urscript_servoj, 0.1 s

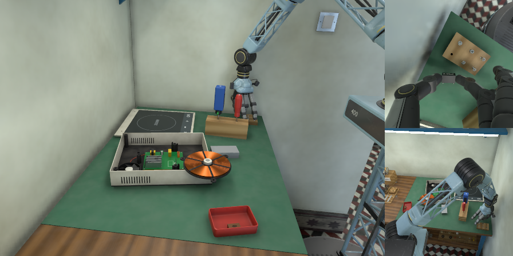R joints 64 50 12 98 -17 33 -154, 450 -568 50, -1 0 -100, -37 93 0, 29, tips 0 -28 176, 30 106 171, 0 25 177, -30 110 169. Torso joints 562. Base. Camera 685 741 557, 0 -90 -43, -100 -2 4
servoj([1.1161, 0.8738, 0.2043, 1.7170, -0.2937, 0.5843, -2.6861])
rq_move(206)
set_thumb([0.000, -0.028, 0.176])
set_index([0.030, 0.106, 0.171])
set_middle([0.000, 0.025, 0.177])
set_ring([-0.030, 0.110, 0.169])
set_torso([0.562])
set_base([0.000, 0.000, 0.0000])

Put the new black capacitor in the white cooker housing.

servoj([1.1175, 0.8667, 0.2081, 1.7156, -0.2918, 0.5946, -2.6868])
rq_move(231)
set_thumb([0.000, -0.025, 0.175])
set_index([0.030, 0.105, 0.171])
set_middle([0.000, 0.020, 0.176])
set_ring([-0.030, 0.113, 0.166])
set_base([0.000, 0.000, 0.0001])
